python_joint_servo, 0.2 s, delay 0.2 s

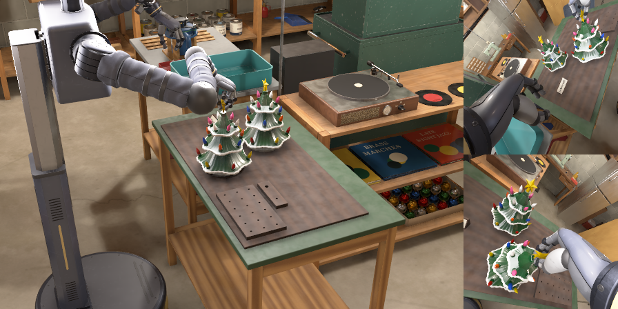R joints 71 35 -84 115 39 -89 83, 510 -98 1066, -5 -2 -100, 100 -9 -5, 2, tips 15 38 124, 24 54 126, 7 56 125, -10 42 56, -22 41 51. L joints 9 68 3 124 79 -75 -3, 440 320 1152, 0 0 -100, -82 58 -1, 34, tips 15 -22 124, 24 -71 125, 6 -71 125, -10 -40 66, -21 -39 59. Torso joints 854. Base. Camera -143 -1928 2037, 30 80 -52, 94 -35 -1
right.servo_j([1.237, 0.618, -1.472, 2.010, 0.689, -1.554, 1.449])
right.gripper.move(0.002)
right.move_thumb(0.015, 0.038, 0.124)
right.move_index(0.024, 0.054, 0.126)
right.move_middle(0.007, 0.056, 0.125)
right.move_ring(-0.010, 0.042, 0.056)
right.move_little(-0.022, 0.041, 0.051)
left.servo_j([0.152, 1.181, 0.056, 2.161, 1.383, -1.307, -0.047])
left.gripper.move(0.034)
left.move_thumb(0.015, -0.022, 0.124)
left.move_index(0.024, -0.071, 0.125)
left.move_middle(0.006, -0.071, 0.125)
left.move_ring(-0.010, -0.040, 0.066)
left.move_little(-0.021, -0.039, 0.059)
torso.move(0.854)
base.move(0.000, 0.000, 0.000)

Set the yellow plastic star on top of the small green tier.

right.servo_j([1.228, 0.616, -1.477, 2.004, 0.677, -1.546, 1.450])
right.gripper.move(0.000)
right.move_thumb(0.018, 0.050, 0.120)
right.move_index(0.023, 0.048, 0.123)
right.move_middle(0.006, 0.052, 0.123)
right.move_ring(-0.010, 0.043, 0.055)
right.move_little(-0.021, 0.041, 0.052)
left.servo_j([0.152, 1.181, 0.055, 2.160, 1.383, -1.307, -0.048])
left.move_ring(-0.010, -0.041, 0.065)
